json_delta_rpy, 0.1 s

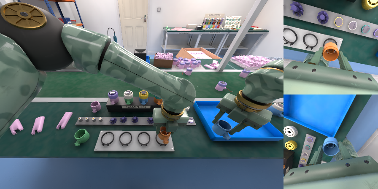R 424 -319 119, -1 1 -100, -79 -62 1, 48. L 422 -96 81, -1 0 -100, 0 -100 0, 49. Base. Head 0 42. Camera 232 0 455, 74 0 -67, 0 -100 0

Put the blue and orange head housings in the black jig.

{"right": {"grip": 0.37}, "left": {"position": {"x": -0.5, "y": 0.7, "z": -1.1}, "grip": 0.37}}
